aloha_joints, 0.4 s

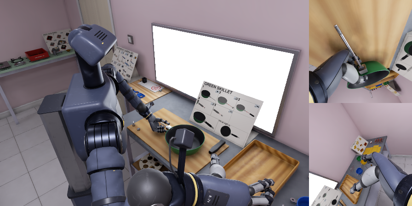R joints -2 57 71 123 86 -94 81, 370 -467 570, 64 67 -38, 68 -72 -12, 96, tips 15 -12 123, 21 106 124, 4 106 125, -13 107 122, -28 104 102. L joints -1 78 -57 99 26 14 -156, 393 344 65, 75 -66 -4, 4 -1 100, 31, tips 15 -15 124, 15 -78 126, 7 -43 74, -10 -40 66, -21 -39 59. Torso joints 815. Camera 157 -747 949, 12 84 -53, 98 -19 -7
[-0.021, 1.358, -1.000, 1.735, 0.459, 0.246, -2.714, 0.32, 0.015, -0.015, 0.124, 0.015, -0.078, 0.126, 0.007, -0.043, 0.074, -0.010, -0.040, 0.066, -0.021, -0.039, 0.059, -0.042, 0.991, 1.242, 2.150, 1.492, -1.642, 1.419, 1.00, 0.015, -0.012, 0.123, 0.021, 0.106, 0.124, 0.004, 0.106, 0.125, -0.013, 0.107, 0.122, -0.028, 0.104, 0.102, 0.815]

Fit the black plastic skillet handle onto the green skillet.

[-0.257, 1.305, -0.703, 1.731, 0.070, 0.226, -2.381, 0.32, 0.015, -0.015, 0.124, 0.015, -0.078, 0.126, 0.007, -0.044, 0.073, -0.010, -0.040, 0.066, -0.021, -0.039, 0.059, -0.043, 0.988, 1.241, 2.151, 1.491, -1.641, 1.417, 1.00, 0.015, -0.012, 0.123, 0.021, 0.106, 0.124, 0.004, 0.106, 0.125, -0.013, 0.107, 0.122, -0.028, 0.104, 0.102, 0.816]
